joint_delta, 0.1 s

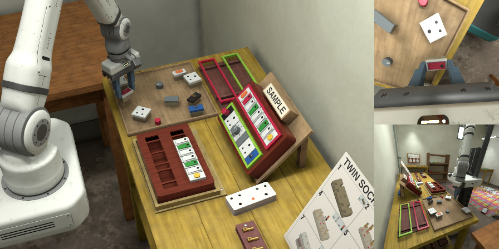R joints -50 34 119 0 27 112, 353 352 80, 0 0 -100, -88 -47 0, 42. Torso joints 537. Base. Camera 177 -1162 1225, 18 74 -65, 96 -28 -6

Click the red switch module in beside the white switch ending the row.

R517461509500530404490 B500500500
